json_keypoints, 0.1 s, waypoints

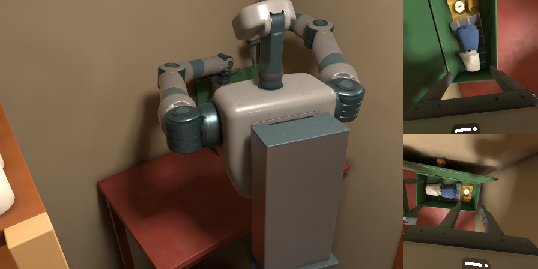R 811 -283 386, 10 -8 -99, 28 -95 10, 59. L 732 -57 197, 10 4 -99, -95 -28 -11, 118. Base. Camera -761 368 980, 85 -18 -50, -25 -97 -7
{"right": {"points": [799.1, -274.3, 505.3, 800.2, -245.6, 382.2, 822.3, -321.0, 390.2]}, "left": {"points": [720.2, -61.5, 316.1, 666.5, -76.5, 189.5, 797.6, -37.8, 204.0]}, "base": [0.0, 0.0, 0.000]}

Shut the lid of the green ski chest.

{"right": {"points": [798.4, -274.7, 505.1, 800.5, -245.4, 382.3, 822.5, -320.9, 390.0]}, "left": {"points": [730.6, -63.6, 346.2, 689.3, -75.1, 221.3, 794.2, -44.1, 232.1]}, "base": [0.4, 0.0, 0.000]}
